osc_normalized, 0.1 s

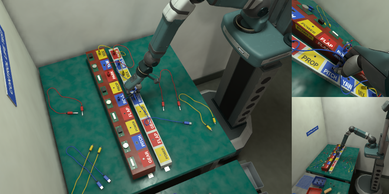R 632 -12 79, -8 4 -100, 99 -9 -8, 1, tips 16 36 124, 16 59 125, 7 44 66. Base. Camera 879 729 1226, -21 -51 -83, -92 38 0

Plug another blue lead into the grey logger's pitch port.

[0.000, -0.001, -0.004, -0.028, -0.002, 0.048, 1.00, 0.000, 0.000, 0.000, 0.000, 0.000, 0.000, 0.000, 0.000, 0.000, 0.000, 0.000, 0.000]
